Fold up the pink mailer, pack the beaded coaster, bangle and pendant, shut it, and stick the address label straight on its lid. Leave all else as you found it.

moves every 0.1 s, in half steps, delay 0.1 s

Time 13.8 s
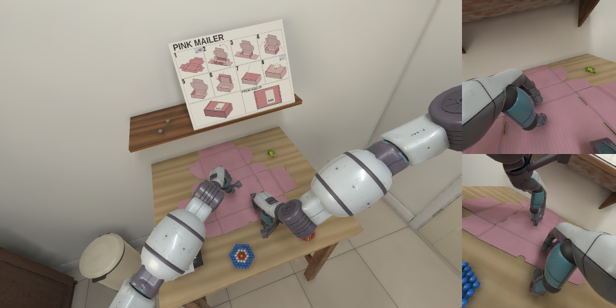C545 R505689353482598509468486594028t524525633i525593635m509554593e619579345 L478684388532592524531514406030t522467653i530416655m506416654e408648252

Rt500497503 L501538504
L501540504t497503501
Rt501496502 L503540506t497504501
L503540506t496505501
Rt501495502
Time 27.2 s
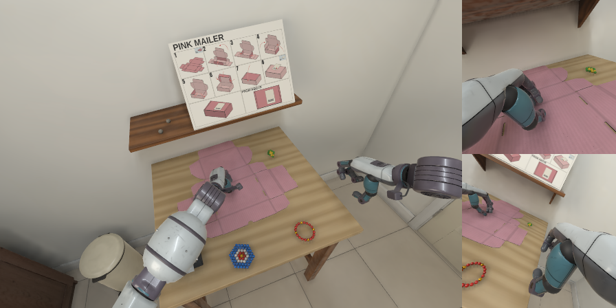C545 R581654356481598508473486595030t524523633i525593635m509554593e702602272 L478686389531591527531517407019t525457650i530419654m506417652e409649251

R484530515496508503500e483552511 Lt497512503i500499500
R478532514496506503500e480560511
R472534515496506503500e474564516
R464534514496506503500e469566521
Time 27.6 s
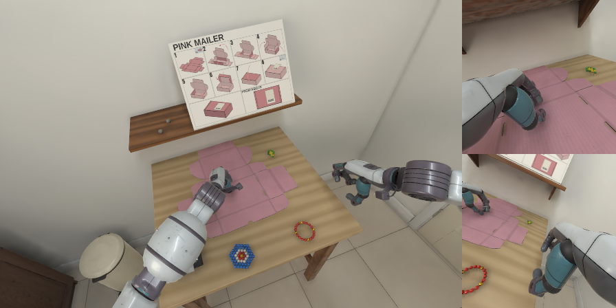C545 R578659357479598507478488597030t524523633i525593635m509554593e699613274 L478686389531591527531517407019t525457650i530418654m506417652e409649251

R455534513494504503500e464566526 Li500501500
R447532512494504503500e458566531 Lt497511503
R439530512496502503500e453564536
R431526509498502502500e448560541
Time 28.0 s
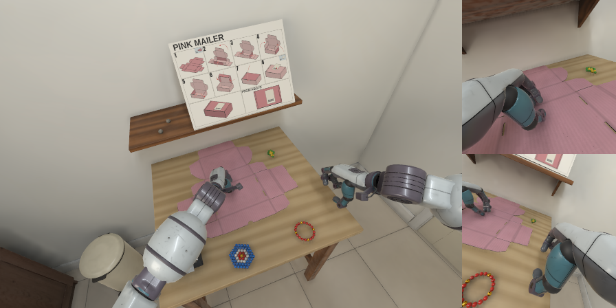C545 R568665359477597504481491598030t524523633i525593635m509554593e691627279 L478686389531591527531517407019t525457650i530419654m506417652e409649251

R424524508498500502500e442556546 Lt497512503i500499500
R420520507498498500500e439550550
R416516505498496500500e433544553
R412510504500496500500e431538553
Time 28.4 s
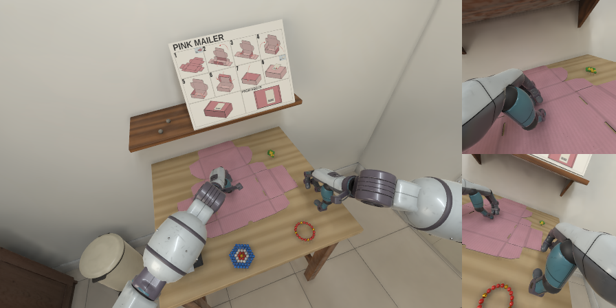C545 R552669359476597503481492598030t524523633i525593635m509554593e679639289 L478686389531591527531517407019t525457650i530418654m506417652e409649251

R411506500502494498500e430532554
R413502500502494498500e430524554 Lt497511503i500501500
R415500497502494498500e430516554
R418498497503494495500e431512551
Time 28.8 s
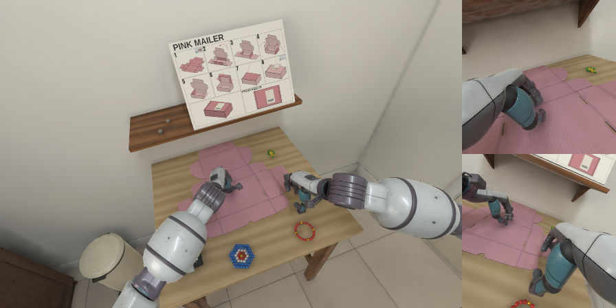C545 R534670358477597503477492597030t524523633i525593635m509554593e664646300 L478686389531591527531517407019t525457650i530418654m506417652e409649251

R422494496503494495500e435506549
R428494495505494495500e440502546 Lt497512503
R436494494506494497500e446498541 Li500499500
R444494495504494497500e451498534
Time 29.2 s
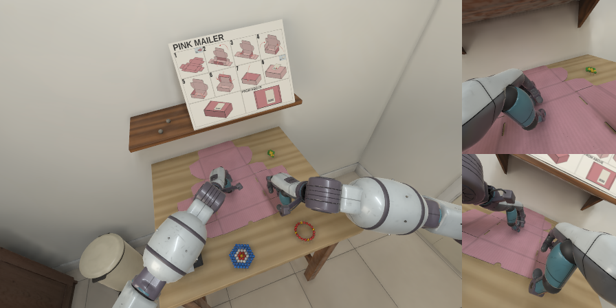C545 R519668356480598506472489595030t524523633i525593635m509554593e650647311 L478686389531591527531517407019t525457650i530419654m506417652e409649251

R453492497504496497500e456496529
R459494498504496497500e463494524
R467498497504496497500e471494519 Lt497511503
R476498500e478496514 Li500501500
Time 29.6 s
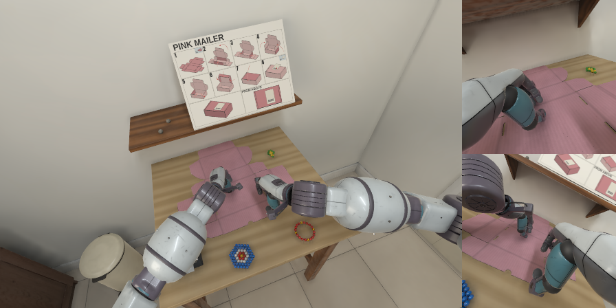C545 R509665354482598508469486594030t524523633i525593635m509554593e640647317 L478686389531591527531517407019t525457650i530418654m506417652e409649251

R484502502e487498508
R493502505
hold
Lt497512503
Li500499500
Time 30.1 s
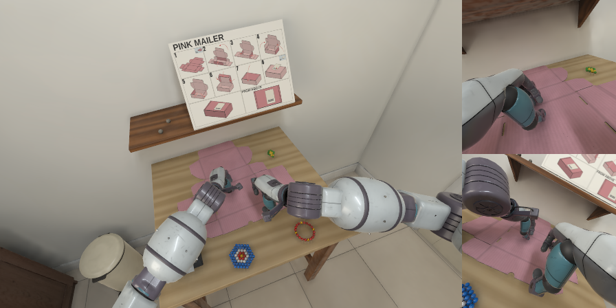C545 R507665354482598509468486594030t524523633i525593635m509554593e637646319 L478686389531591527531517407019t525457650i530419654m506417652e409649251

R499506506500500498500
R497524507
R495550505
R494570503 Lt497511503i500501500
R494574503500498500500e509522480
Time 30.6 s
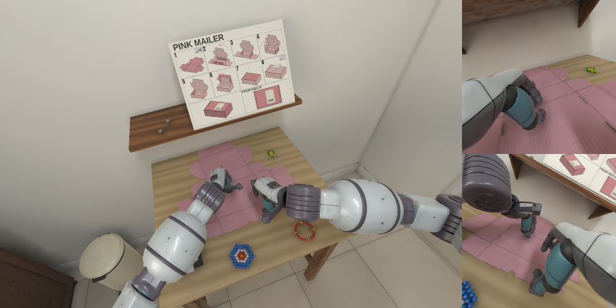C545 R507669354483598509468486594030t524523633i525593635m509554593e637648318 L478686389531591527531517407019t525457650i530418654m506417652e409649251

R495568505500498500500
R497562507
R497552507 Lt497512503i500499500
R497542507
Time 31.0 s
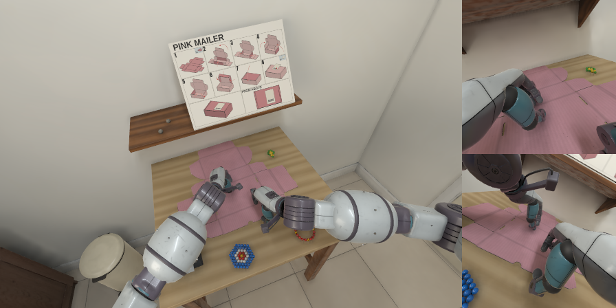C545 R506683354483598509467486593030t524523633i525593635m509554593e638653314 L478686389531591527531517407019t525457650i530419654m506417652e409649251

R499534504
R499530506
R499522506 Lt497511503i500501500
hold
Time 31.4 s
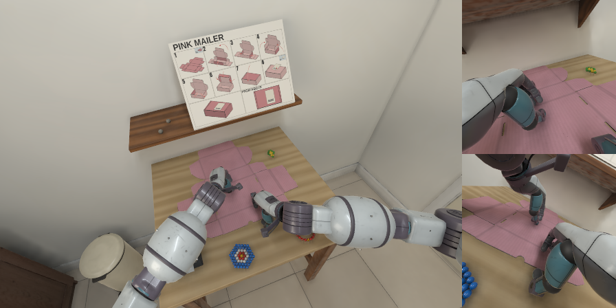C545 R506689354483598509467486593029t524524633i525593635m509554593e639655312 L478686389531591527531517407019t525457650i530418654m506417652e409649251

Rt500500501
hold
Rt500499502 L500550498t497512503i500499500
R497514507t500499502
R495516509
R494516513t500499502e498498502
R493518519 Lt497511503i500501500
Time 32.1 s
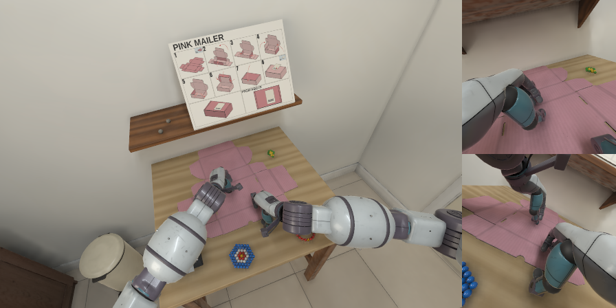C545 R506689354483598508467487594029t524524632i525593635m509554593e638655312 L478686389531591527531517407019t525457650i530418654m506417652e409649251

R492518524t500499502
R492518526
R493518521
Lt497512503
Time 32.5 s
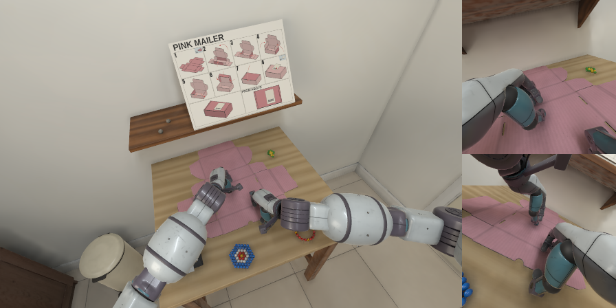C545 R505689356483598507467487594031t524522634i525593635m509554593e637654313 L478686389531591527531517407019t525457650i530419654m506417652e409649251

R495520517
Rt500503500 L500552500
Li500499500
R494518515t500504499
R494516515
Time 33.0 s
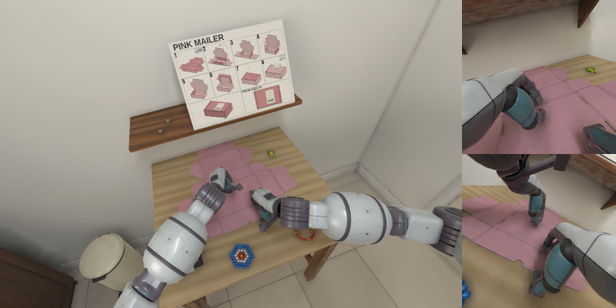C545 R505689357483598507467488594032t524521634i525593635m509554593e637654313 L478686389531591527531518407019t525457650i530418654m506417652e409650251

R494512515t500505499
R495510517t500505499 Lt497511503i500501500
R495506517t500506498
R495504517
R495502517t500507497
R495498517
R494496515t500508496 Lt497512503
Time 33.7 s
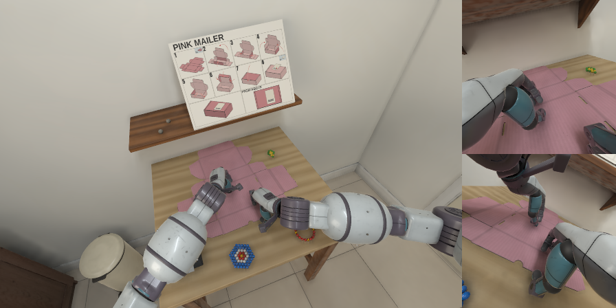C545 R505689357483598508467487593032t524521635i525593635m509554593e637654313 L478686389531591527531517407018t525457650i530419654m506417652e409650251

R492494515t501508495
R492496515t501508495
Rt502508495 Li500499500
Rt502508495
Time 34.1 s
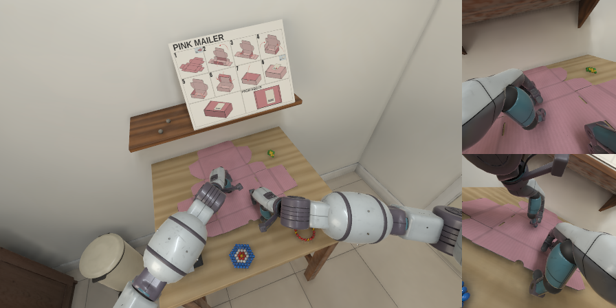C545 R505687357483598508467486593031t523522634i525593635m509554593e637654313 L478686389530591527532518407018t525456650i530419654m506417652e409650251

Rt502508495
Li500501500
R493498517t503508495 Lt496511503
R491492520t503508495
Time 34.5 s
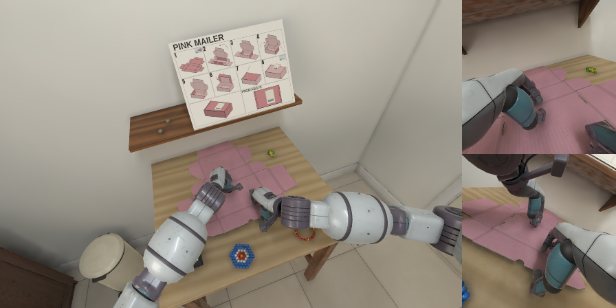C545 R505687357483598508467486593030t523523634i525593635m509554593e637654313 L478686390530591528532518407018t525456649i530419654m506417652e409650251

R489486522
R489486522
R490486524e492488515
R490488524t504507495
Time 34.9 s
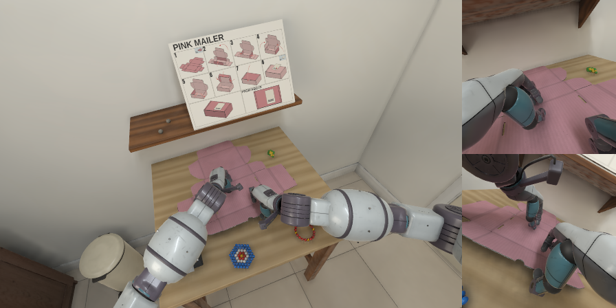C545 R505684358483598508467486593029t523524633i525593635m509554593e637653314 L478686390530591528532518407018t525456649i530419654m506416652e409650251

R488488524t504507496
R488492524
R488494524
R488496524t503503499
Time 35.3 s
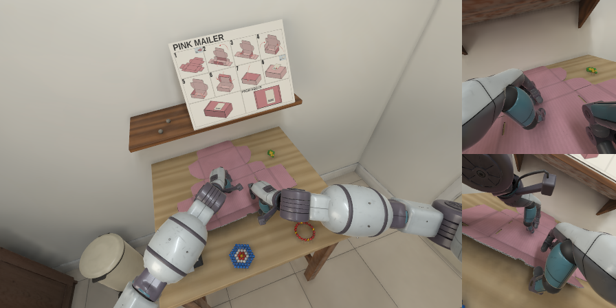C545 R504680360483598509467486593026t525527630i525593635m509554593e636651316 L478686390530591528532518407018t525456649i530419654m506415653e409650251

R489502522t502502500
Rt502500502
Rt498496504 L501552496
Rt497495503
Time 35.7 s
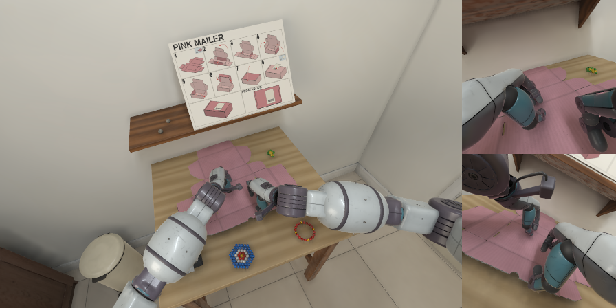C545 R503680362483598509467486593024t527529630i525593635m509554593e634651318 L478686390530591528532518407018t525456649i530419654m506416652e409650251

Rt497496502
R499504504
R499504504
L503550495
hold
R499506504
hold
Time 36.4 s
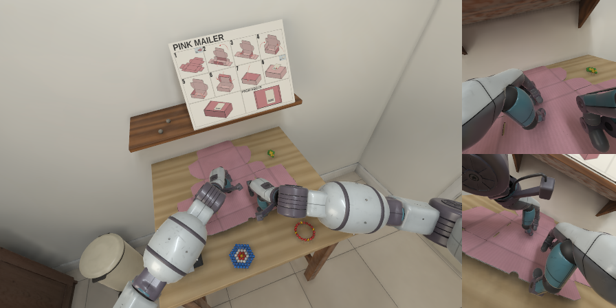C545 R503679362483598509467486593029t524524633i525593635m509554593e635650318 L478686390530591528532518407018t525456649i530419654m506416652e409650251

hold
R508510485500498500500
R515518467502496502500
R515530469504496501500
R507538481502498502500e519510481
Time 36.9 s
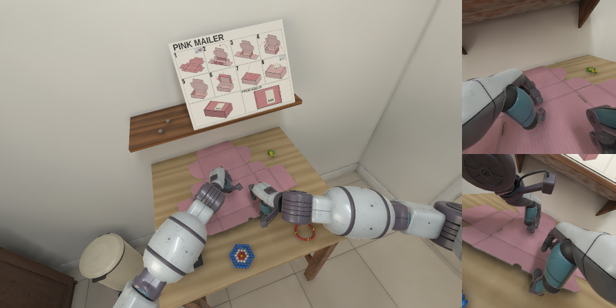C545 R505681357482598510466484593029t524524633i525593635m509554593e638651315 L478686390530591528532518407018t525456649i530419654m506416652e409650251

R501542494
R498540502
R496528513
R493514521500500500500
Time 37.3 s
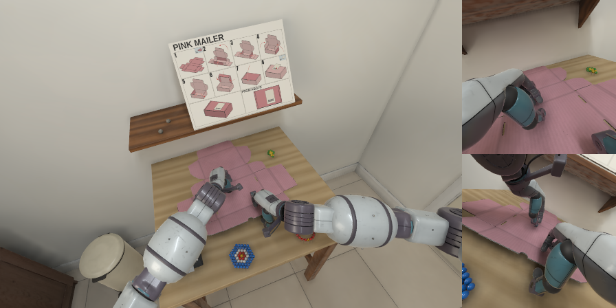C545 R506689355481598511466483592029t524524633i525593635m509554593e640654312 L478686390530591528532518407018t525456649i530419654m506416652e409650251

R492504526502500502500
R492500524504500501500
R490494526509500503500
R490486528515500506500
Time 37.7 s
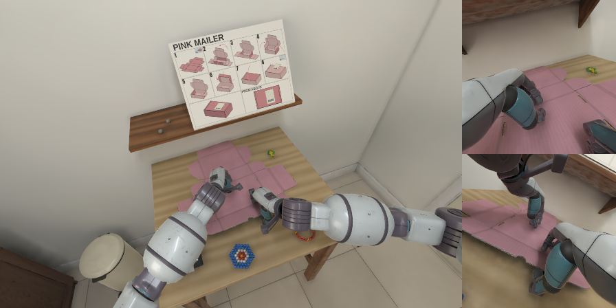C545 R504688359481597513466481592029t524524633i525593635m509554593e639654312 L478686390530591528532518407018t525456649i530419654m506416652e409650251

R490474526519500507500e504498499
R490466526519500507500e503494504
R487464534509500503500
R485470543496500499500
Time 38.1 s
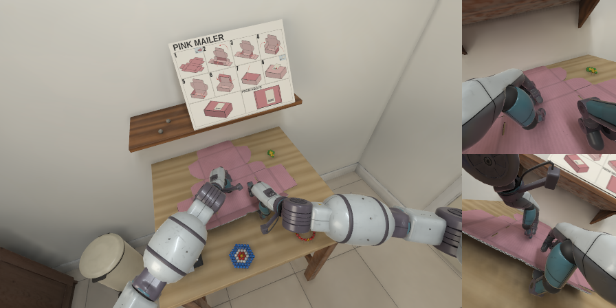C545 R502682364476594525467467588030t524523633i525593635m509554593e639654312 L478686390530591528532518407018t525456649i530419654m506415653e409650251

R480480556487500496500t500501500
R479490560483500495500
R479502560485500494500e465478532
R479512558489500496500e468482527
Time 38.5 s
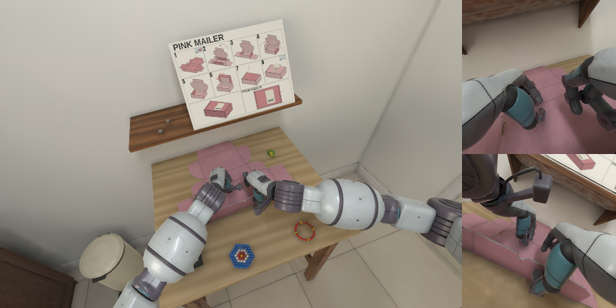C545 R499678374479596517466476591031t524522634i525593635m509554593e634650318 L478686390530591528532518407018t525456649i530419654m506415653e409650251

R480524554491500497500t500503498
R483532547491500497500
R491524530t499503498
R496510515498502498500
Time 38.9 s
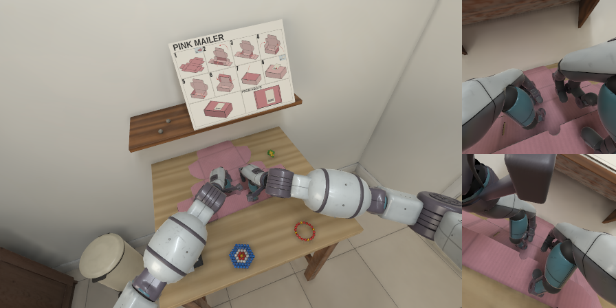C545 R496681382481597511465482592030t525522633i525593635m509554593e627648322 L478686389530591528532518407018t525456649i530419654m506415653e409650251

R504500497498502500500
R509484482 L502552498
R518472471
R524462470t499501500e529482502
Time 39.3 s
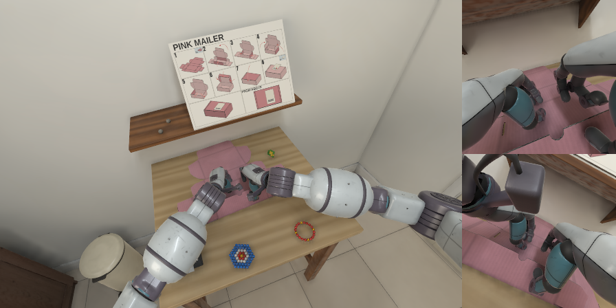C545 R497677379481597511466483592028t524525632i525593635m509554593e628648322 L478686390530591528532518407018t525456650i530419654m506416652e409650251

R539458478498500498500e541472502
R559456487495500497500t499500500e556464497
R576454492493498497500
R580454493491498497500t501498501
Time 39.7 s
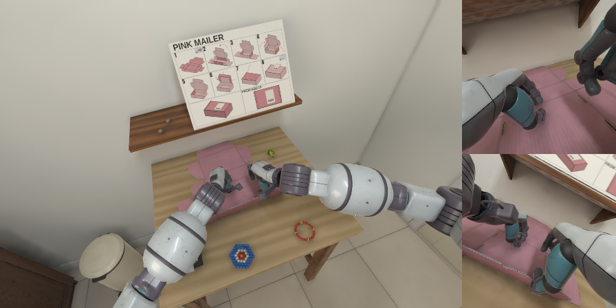C545 R507667374481598511466483592027t523525632i525593635m509554593e637643322 L478686390531591528532518407018t525456650i530419654m506416652e409650251

R552472498
R519494503
hold
hold
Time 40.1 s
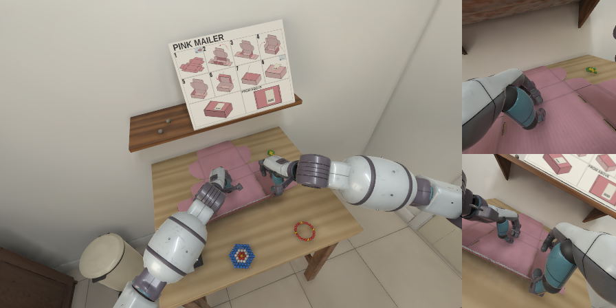C545 R516662372482598508465486593029t524524633i525593635m509554593e647637320 L478686390530591528532518407018t525456650i530419654m506416652e409650251

hold
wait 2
R499506506
hold
hold
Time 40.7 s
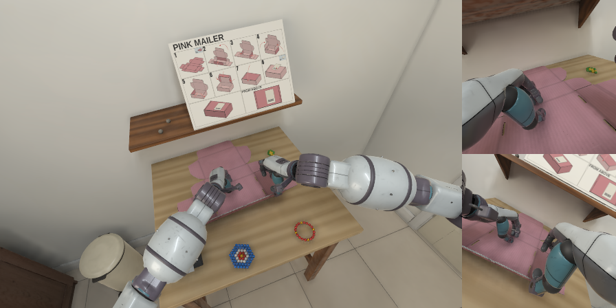C545 R517662372482598508465486593029t524524633i525593635m509554593e647637320 L478686390530591528532518407018t525456650i530419654m506416652e409650251

hold
Rt500499502i500501503m500500501
Rt500494510i499509512m499501514
Rt501481518i501523519m498515539
Rt500470517i503529515m497550556
Rt500470508i505522506m498565545
